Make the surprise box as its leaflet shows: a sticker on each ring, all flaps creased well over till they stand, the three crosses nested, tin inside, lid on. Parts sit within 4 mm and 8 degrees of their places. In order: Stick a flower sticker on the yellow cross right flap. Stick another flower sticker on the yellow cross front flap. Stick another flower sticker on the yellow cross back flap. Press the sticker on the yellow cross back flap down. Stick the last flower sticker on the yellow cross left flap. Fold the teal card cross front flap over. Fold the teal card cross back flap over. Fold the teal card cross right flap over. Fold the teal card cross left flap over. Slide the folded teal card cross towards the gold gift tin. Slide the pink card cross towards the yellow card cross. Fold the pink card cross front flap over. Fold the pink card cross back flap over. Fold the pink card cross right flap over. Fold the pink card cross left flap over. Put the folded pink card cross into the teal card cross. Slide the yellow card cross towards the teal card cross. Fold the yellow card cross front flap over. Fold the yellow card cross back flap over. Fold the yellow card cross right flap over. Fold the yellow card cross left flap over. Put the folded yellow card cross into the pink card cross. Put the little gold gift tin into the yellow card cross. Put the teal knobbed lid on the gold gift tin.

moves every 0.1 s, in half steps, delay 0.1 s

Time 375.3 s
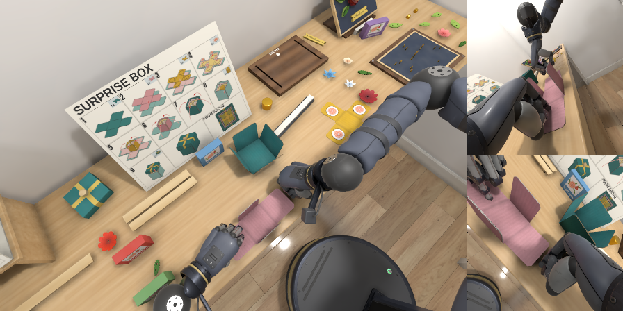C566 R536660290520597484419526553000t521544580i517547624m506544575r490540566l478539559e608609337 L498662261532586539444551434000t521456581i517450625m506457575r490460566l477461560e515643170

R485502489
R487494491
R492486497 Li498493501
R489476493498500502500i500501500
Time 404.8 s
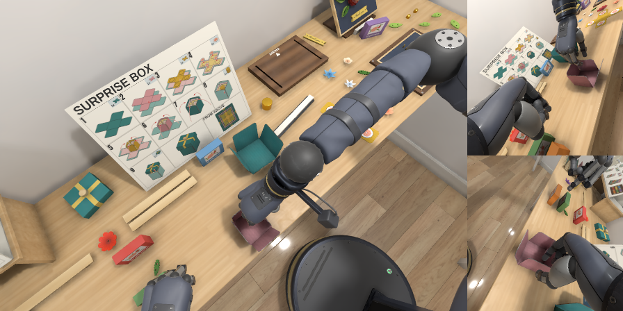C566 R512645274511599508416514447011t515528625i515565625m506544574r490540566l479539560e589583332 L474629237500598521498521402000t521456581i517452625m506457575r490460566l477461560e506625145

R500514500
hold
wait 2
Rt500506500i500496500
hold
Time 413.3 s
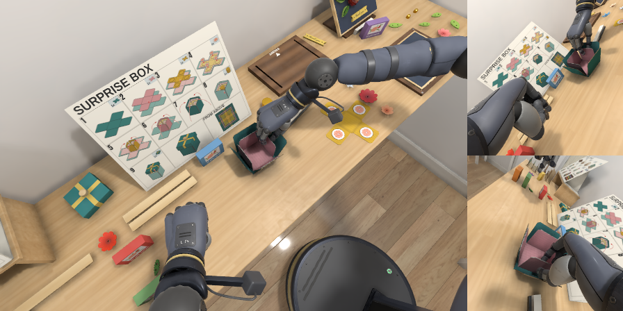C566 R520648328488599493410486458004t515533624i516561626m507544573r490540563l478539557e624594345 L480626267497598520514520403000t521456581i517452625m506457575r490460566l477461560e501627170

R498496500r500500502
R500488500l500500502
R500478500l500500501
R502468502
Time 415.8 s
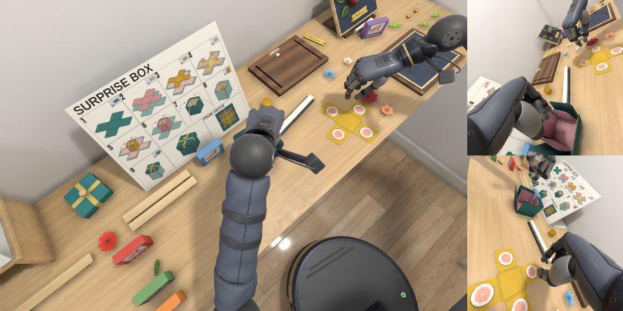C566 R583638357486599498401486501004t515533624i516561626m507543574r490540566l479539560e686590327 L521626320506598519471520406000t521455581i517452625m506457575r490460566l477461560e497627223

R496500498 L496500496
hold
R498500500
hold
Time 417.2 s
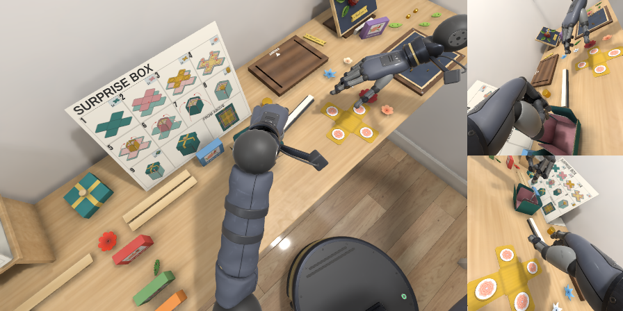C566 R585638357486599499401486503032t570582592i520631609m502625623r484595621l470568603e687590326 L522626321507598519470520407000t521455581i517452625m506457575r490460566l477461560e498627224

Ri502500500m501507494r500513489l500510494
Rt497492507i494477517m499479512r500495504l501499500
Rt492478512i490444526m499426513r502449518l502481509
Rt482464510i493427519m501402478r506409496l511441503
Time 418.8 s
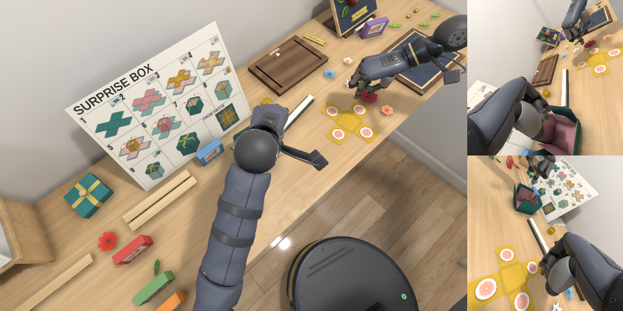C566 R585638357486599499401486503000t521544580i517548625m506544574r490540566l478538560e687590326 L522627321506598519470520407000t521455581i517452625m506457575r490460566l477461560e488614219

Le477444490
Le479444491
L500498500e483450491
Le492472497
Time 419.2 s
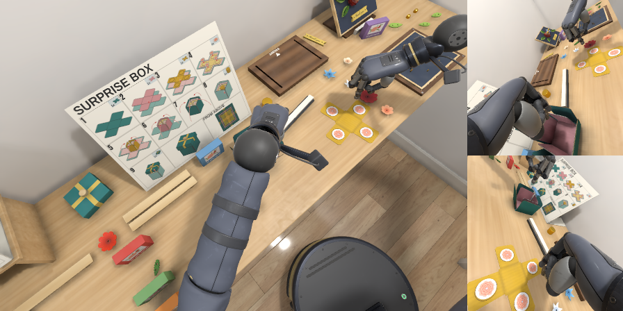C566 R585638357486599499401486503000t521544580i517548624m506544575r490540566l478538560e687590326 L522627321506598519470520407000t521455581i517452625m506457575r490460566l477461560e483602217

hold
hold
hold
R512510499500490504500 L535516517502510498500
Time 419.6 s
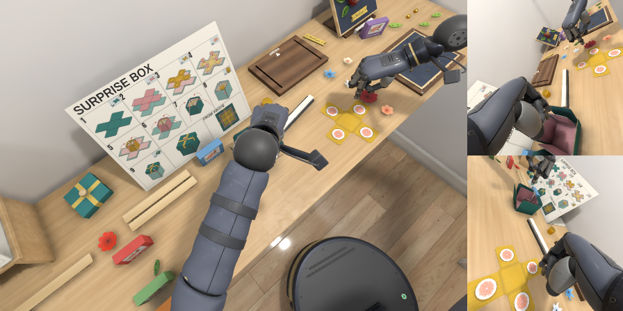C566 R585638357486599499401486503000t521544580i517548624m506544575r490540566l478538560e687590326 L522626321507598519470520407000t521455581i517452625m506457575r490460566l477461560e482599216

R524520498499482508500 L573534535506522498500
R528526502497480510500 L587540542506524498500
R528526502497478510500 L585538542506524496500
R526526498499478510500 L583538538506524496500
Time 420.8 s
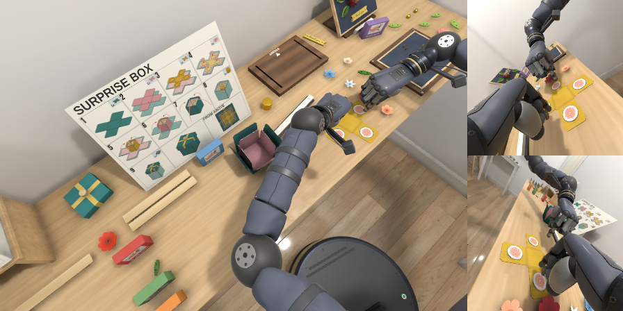C566 R598654357469594485415465460000t521544580i517548624m506544574r490540566l478538560e688606322 L573653345526594523430534437000t521455581i517452625m506457575r490460566l477461560e507617248

R502506500
L500500498
hold
hold
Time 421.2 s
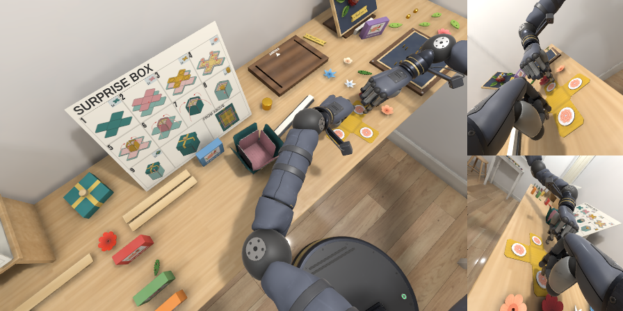C566 R599656356468593483417464457000t521544580i517548624m506544575r490540566l478538560e686607322 L576656346528593523428536441000t521455581i517452625m506457575r490460566l477461560e512621251

hold
hold
R500500500
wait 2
R500516500 L500514500
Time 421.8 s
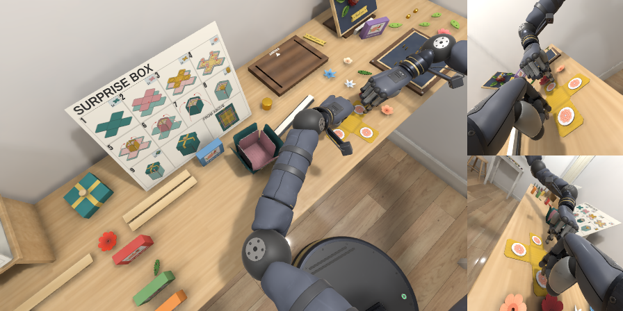C566 R599656357468593483417464457000t521544580i517548624m506544575r490540566l478538560e686607322 L575656346527593523428536441000t521455581i517452625m506457575r490460566l477461560e512621251

R502528500 L500528500
R502528500e494506500 L500530500
R498520496 L498520496
R488510475 L488508479
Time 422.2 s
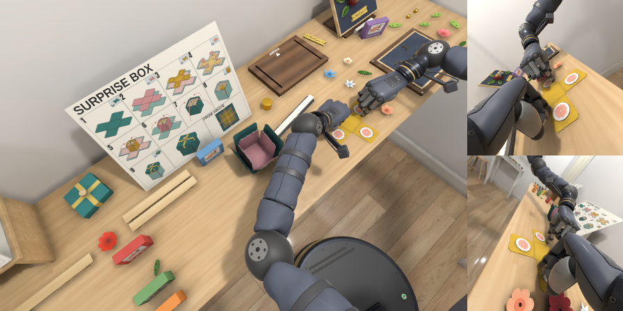C566 R599661357468593483417464457000t521544580i517547624m506544575r490540566l478538560e685609322 L575661346528593523428536441000t521455581i517452625m506457575r490460566l477461560e513623250

R480506451 L477504458
R474506440 L468504450
R471506436 L468504450e459500455
R473506438 L468504450i500503499e461496455
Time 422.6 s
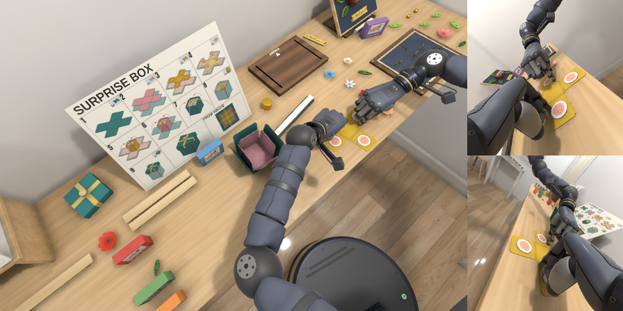C566 R594661347468593484417464457000t521544580i517547624m506544574r490540566l478538560e688609321 L570661338528593523428536441000t521455581i517450625m506457575r490460566l477461560e508624243

R474506440 L470504450
R473506438i500502501 L470504450i501504499
R473506436e508500497 L468504448
R473506436i499503501e504498500 L468504448i501504499
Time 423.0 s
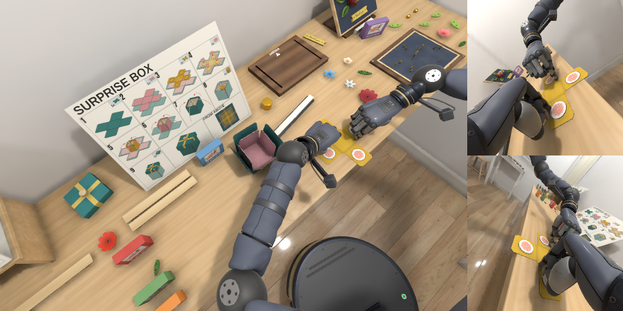C566 R589661334468593484417464457000t521544580i517547624m506544574r490540566l478538560e690610319 L564661327527593523428536441000t521455581i517451625m506457575r490460566l477461560e500624233

R473506438 L468504450
R473506438 L470504450i500503499
R474506440 L472504452
R483506461i500502501 L482504469
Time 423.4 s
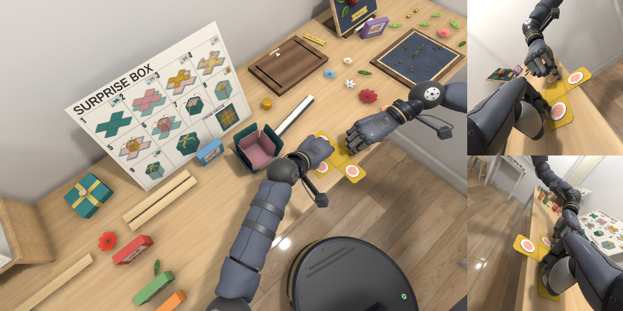C566 R583661321468593484417464457000t521544580i517548624m506544574r490540566l478538560e691610319 L558661316528593523428536441000t521455581i517452625m506457575r490460566l477461560e494623222

R495502484 L493502490
R500488496 L498488500
R500474496500498498500 L500472500
R499474480505498488500i500501500 L503476492504502494500i500499500
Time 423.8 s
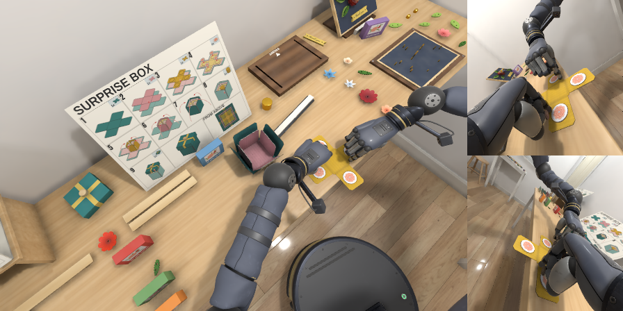C566 R582660317469593483417465457000t521544580i517548625m506544574r490540566l478538560e690610319 L556660314528593523428536441000t521456581i517454624m506457575r490460566l477461560e492622218

R497484462510496475500i499500500e482454523 L507490485507506489500
R497490454512494471500 L507500485509506487500
R499494454514494469500i500502501 L505500488509506487500
R499496454512494469500i500501500 L507500485509506487500
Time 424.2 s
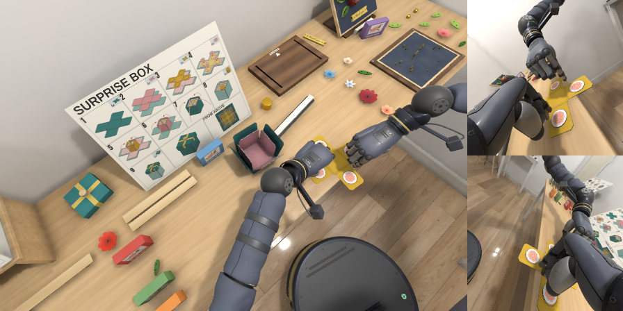C566 R582657309486599490414483452000t521544580i517548624m506544574r490540566l478538560e687602324 L558657311536590527429544445000t521456580i518454624m506457575r490460566l477461560e492623215

R499494454512494469500 L507500485509506487500
R499494454512494469500 L507502483509506487500e507516481
R499494454512494469500i500502501 L507500483509506487500
R499494454512494469500i500502501e429466515 L507500485509506487500
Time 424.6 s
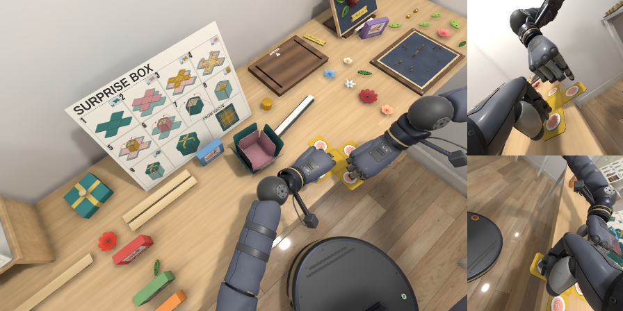C566 R583656300510599499415509447000t521543580i518545624m506544574r490540566l478538560e675595328 L560657308545584531431555452000t521456580i518454624m506457575r490460566l477461560e493627210

R499494456512494473500 L507500487507506487500
R498498474509496483500 L503500492506504494500
R499500492 L502500498502502498500
hold
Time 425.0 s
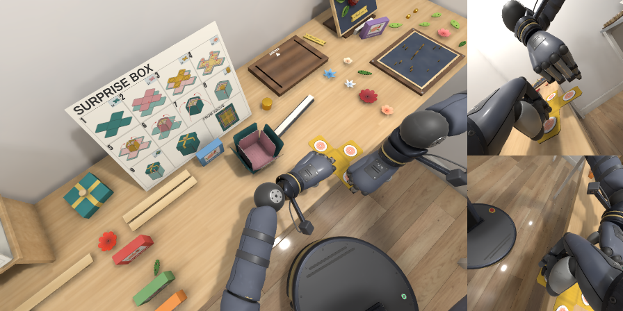C566 R583655293527596508420526446000t521544580i518547624m506544574r490540566l478538560e662589330 L561657306552579534434562458000t521456580i518454624m506457575r490460566l477461560e496631207

hold
R502524504 L506518504
R505548508 L508534505500498500500
R505546508500498500500 L506536504
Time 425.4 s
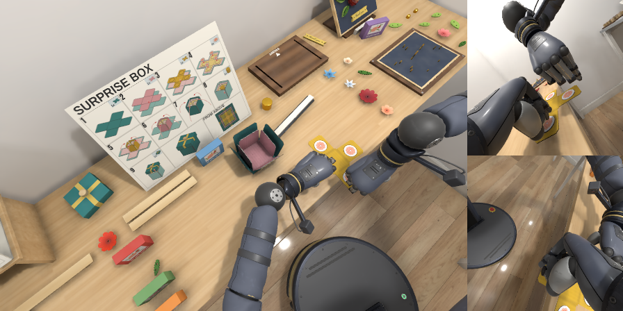C566 R583658293526596507420526446000t521544580i518547624m506544574r490540566l478538560e662590330 L562659306552579533434562457000t521456580i518454624m506457575r490460566l477461560e497632207

R501530508 L502526502
R495514508 L500518498
R491502513
R491488513
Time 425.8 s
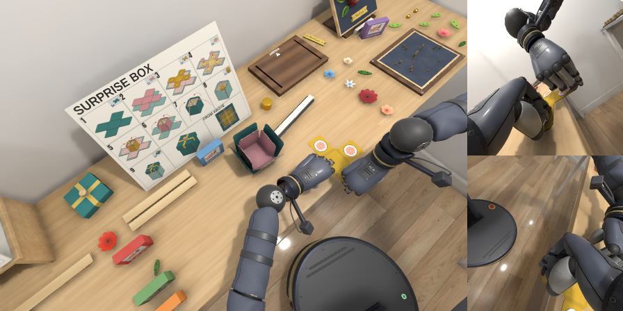C566 R583664295526596508421526445000t521544580i518547624m506544574r490540566l478538560e662594330 L562662307552578534434562457000t521456580i517453624m506457575r490460566l477461560e499635207

R495474510 Li500499500
R493466513498500502500i499501500
R491464517496502504500
R490464525491502513500 Li499499500
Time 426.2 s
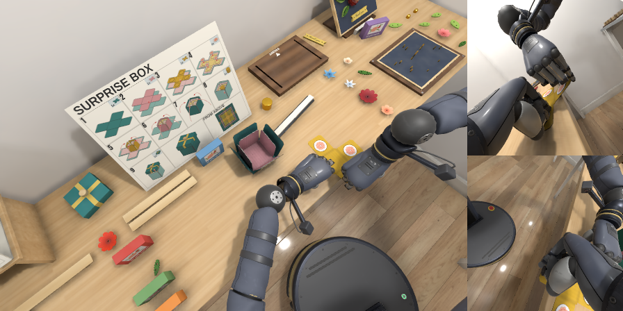C566 R582658297525597507420525445000t521544580i518546624m506544574r490540566l478538560e662592330 L562662307552578534434562457000t521456580i517452624m506457575r490460566l477461560e499635207

R488468531484502525500 Li499499500
R487476539480504532500
R485482545480504532500e543520491 Li500499500
R479488548480504530500
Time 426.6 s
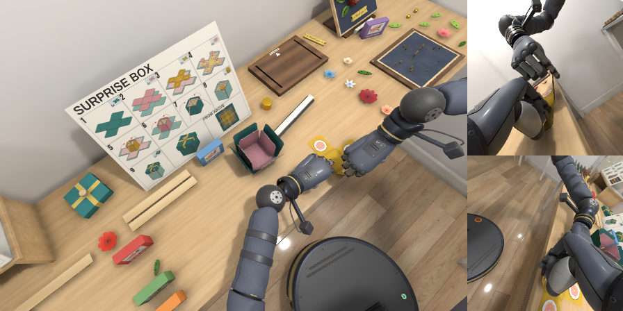C566 R578652303507600495417503445000t521543580i518545624m506544574r490540566l478538560e670594329 L562662307552578534434562457000t521456581i517452624m506457575r490460566l477461560e499635207

R477494546478504532500i499504501
R481502541478502532500
R485508539480502530500 Li499499500
R485516535486502523500i499505501
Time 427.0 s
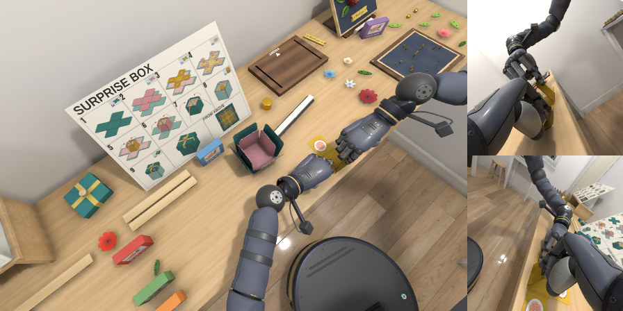C566 R573650312483596479418475449000t521543580i518546624m506544574r490540566l478538560e676602326 L562662307552578534434562457000t521456581i517452625m506457575r490460566l477461560e499635207

R484522531489502517500
R486524525i499505502
R487524521i499506502 Li500498500
R487522517500500500500
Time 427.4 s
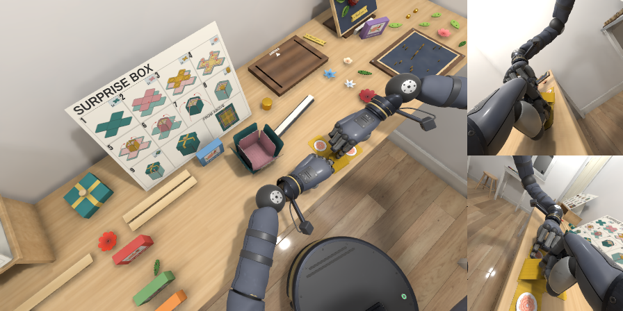C566 R569655318473592473421463452000t521544580i517549625m506544574r490540566l478538560e675610324 L562662307552578534434562457000t521456581i517452625m506457575r490460566l477461560e499635207

R491520515
R495514508
Ri500499500
Ri500498499 Li499498500
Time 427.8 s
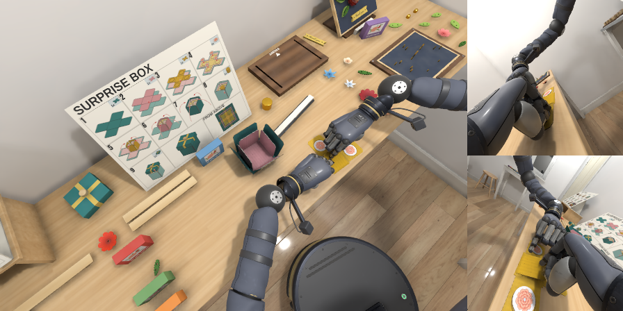C566 R568658320473592473421463452000t521544580i517552626m506544574r490540566l478538560e672613323 L562662307552578534434562457000t521456581i517451625m506457575r490460566l477461560e499635207

Ri500497499
hold
Ri500498499 Li499497500
Ri500497499
Ri501495498 Li499497500
Ri501496499 Li499497500
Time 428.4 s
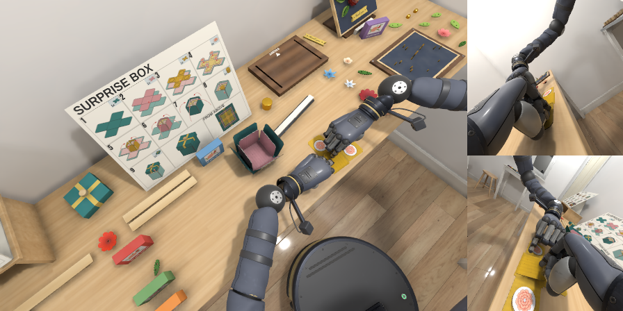C566 R568658320473592473421463452000t521544580i517549625m506544574r490540566l478538560e672613323 L562662307552578534434562457000t521456581i517451625m506457575r490460566l477461560e499635207

Li499497500
Ri500497499 Li499496500
Ri499501500
Ri499502501
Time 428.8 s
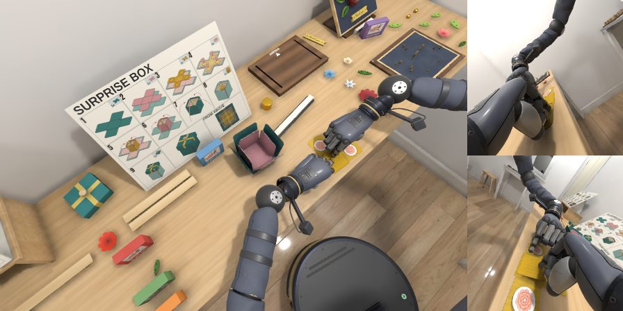C566 R568658320473592473421463452000t521544580i518545624m506544574r490540566l478538560e672613324 L562662307552578534434562457000t521456581i517450625m506457575r490460566l477461560e499635207

hold
Ri499502501
hold
Ri500501500 Li499496500
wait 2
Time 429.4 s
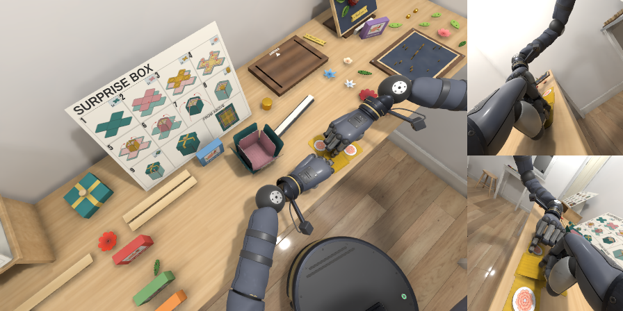C566 R568658320473592473421463452000t521544580i517546624m506544574r490540566l478538560e672613323 L562662306552578534434562457000t521456581i517450625m506457575r490460566l477461560e499635207

Ri500502501
Ri500502501
hold
hold
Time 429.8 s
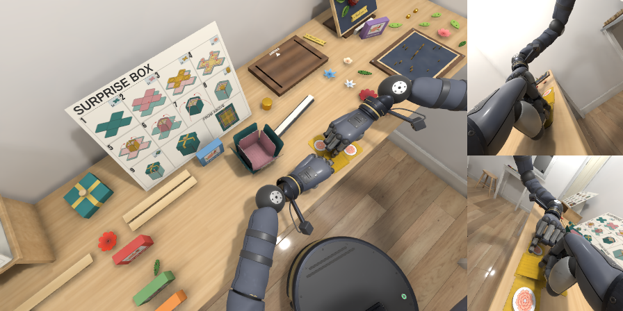C566 R568658320473592473421463452000t521544580i518547624m506544574r490540566l478538560e672613323 L562662306552578534434562457000t521456581i517449625m506457575r490460566l477461560e499635207

hold
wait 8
R495498508504500494500
R483492519511498483500e467462518 Li499498500
R476488528518496475500
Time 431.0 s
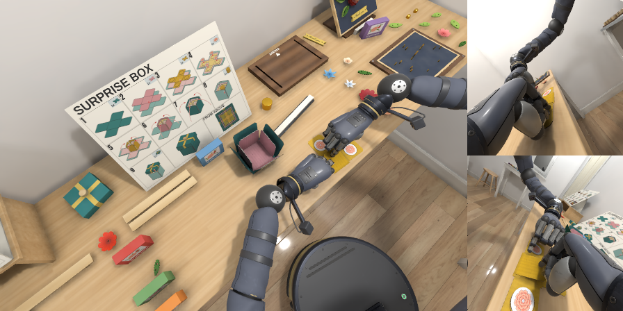C566 R567658321477594475419467451000t521544580i518548625m506544574r490540566l478538560e671612324 L562662307552578534434562457000t521456581i517449625m506457575r490460566l477461560e499635207

R474488530520496470500
R474492530520498470500
R472492534520498474500
R473494536522498474500
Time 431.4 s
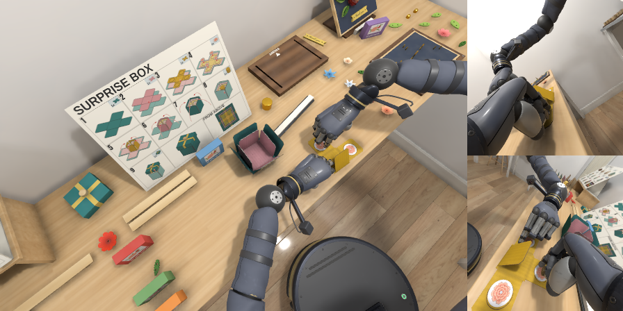C566 R562656328498599489416492446000t521544580i518548625m506544574r490540566l478538560e659601328 L562662307552578534434562457000t521456581i517449625m506457575r490460566l477461560e499635207

R471498536524500474500 Li500499500
R469500536524500476500
R471500538522498476500
R476508532519498483500
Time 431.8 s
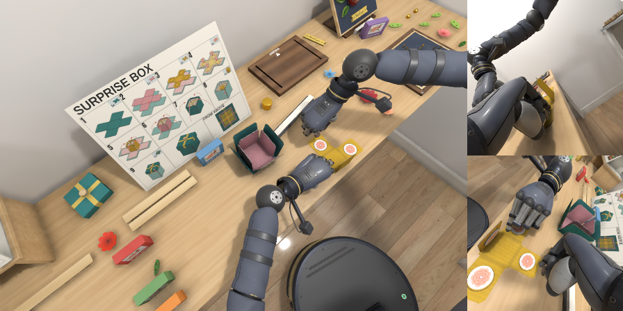C566 R556655336517598507418518446000t521544580i518548625m506544574r490540566l478538560e643593328 L562662307552578534434562457000t521456581i517449625m506457575r490460566l477461560e499635207

R487526517e469498492
R496534506502500498500
R502530502
R502520498
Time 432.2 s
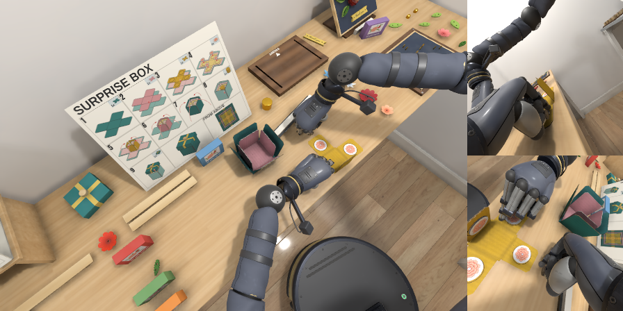C566 R554660340523596513419526447000t521544580i518548625m506544574r490540566l478538560e634592326 L562662307552578534434562457000t521456581i517449625m506457575r490460566l477461560e499635207

R504510496
R506506494i499501500
R507506489
R509504487
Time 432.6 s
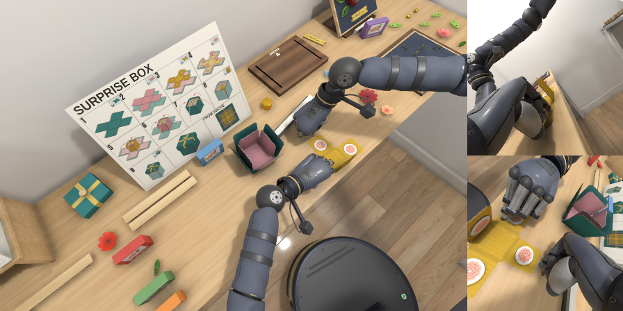C566 R555661338523597513419526447000t521544580i518545624m506544574r490540566l478538560e635593326 L562662307552578534434562457000t521456581i517449625m506457575r490460566l477461560e499635207

R511504487 Li500500499
R511502487
R507502489
R503498492
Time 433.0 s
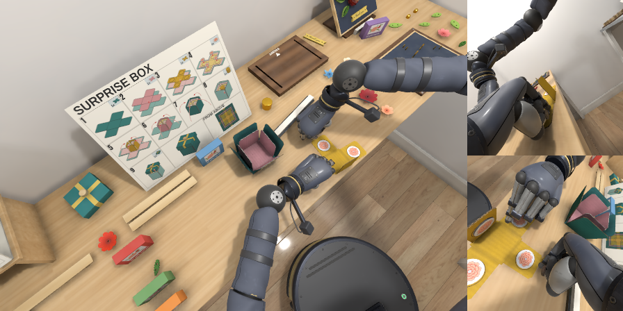C566 R557661336523596513419526447000t520543580i518545623m506544574r490540566l478538560e638593327 L563662306552578534434562458000t521456581i517449625m506457575r490460566l477461560e499635207

R501494492i499504501
R501490490
R501486490
R503484488i499505502
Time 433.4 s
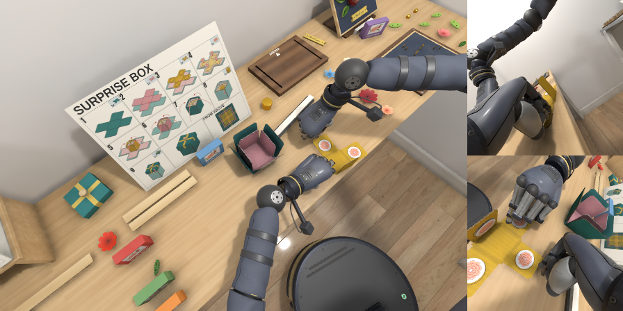C566 R557659336523596514419526447000t520543580i518545623m506544574r490540566l478538560e639592327 L563662306553578534434562458000t521456581i517450625m506457575r490460566l477461560e499635207

R503480486
R507478483
R509478479i499507502e514480505
R503484488 Li499499500
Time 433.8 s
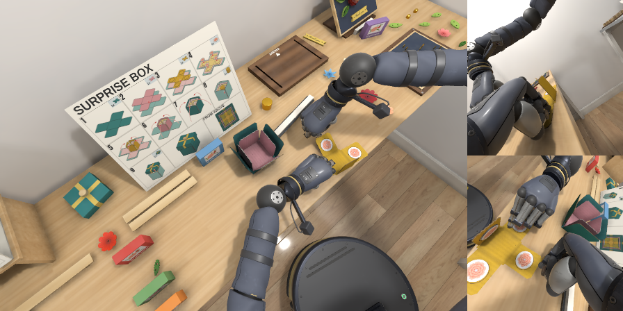C566 R559653334522596514419526447000t521543580i518545623m506544574r490540566l478538560e642589329 L563662306553578534434562458000t521456581i517450625m506457575r490460566l477461560e499635207

R492496505
R483512519
R480528528
R486534523i500501500
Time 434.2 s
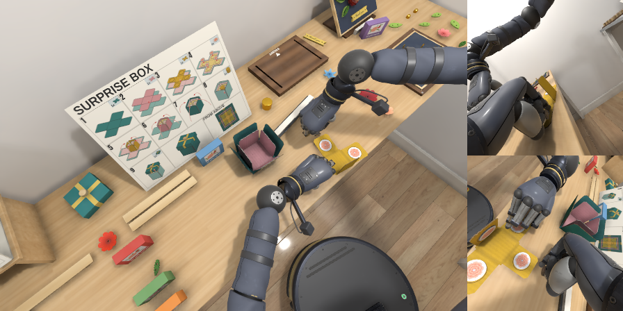C566 R556655337523596513419526447000t521544580i517548624m506544574r490540566l478538560e638590327 L563662306552578534434562458000t521456581i517449625m506457575r490460566l477461560e499635207

R495532510
R498524502 L498514504
R500512502i500502501
Ri500502501
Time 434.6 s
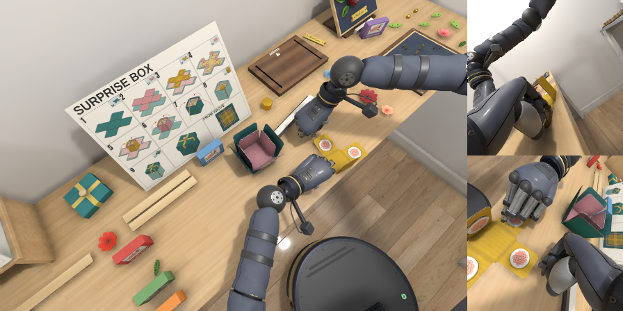C566 R555660338523597513419526447000t521543580i518546624m506544574r490540566l478538560e636593326 L563662306552578534434562458000t521456581i517449625m506457575r490460566l477461560e499635207

hold
Ri499501500
hold
hold
R498502504
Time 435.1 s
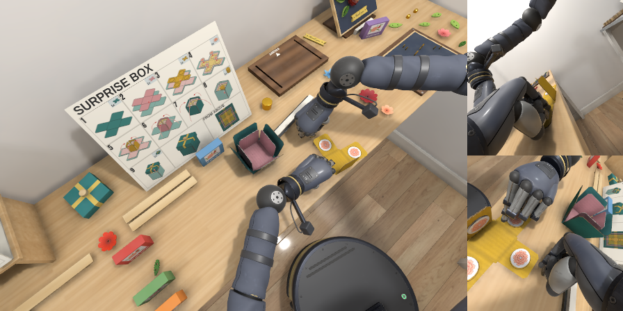C566 R555660338523597513419526447000t521544580i518546624m506544574r490540566l478538560e636593326 L563662306552578534434562458000t521456581i517449625m506457575r490460566l477461560e499635207

Ri500502501
R498504502
Li500500499
hold
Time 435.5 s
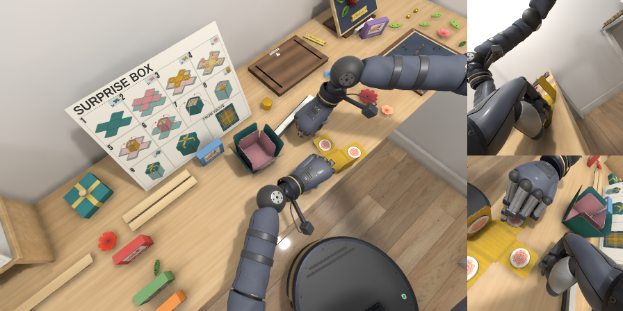C566 R555660338523597513419526447000t521544580i518547624m506544574r490540566l478538560e636593326 L563662306552578534434562458000t521456581i517449625m506457575r490460566l477461560e499635207

R502502502
R514504499500508500500
R526504498500516500500
R522498498
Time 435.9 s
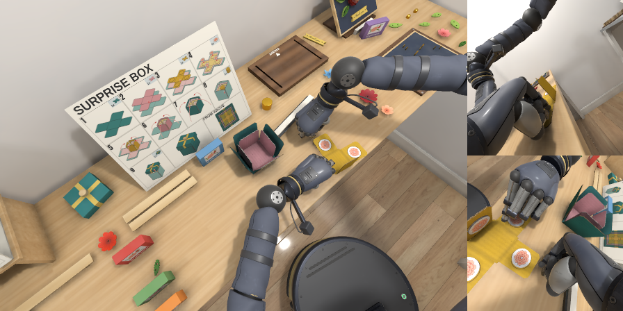C566 R557661338523596512418526449000t521544580i518547624m506544574r490540566l478538560e638593327 L563662306552578534434562458000t521456581i517449625m506457575r490460566l477461560e499635207

R510490497
R503480492496500500500
R505474488490500503500e514484505 Li500501499
R513472483483500511500i499501500e531494508
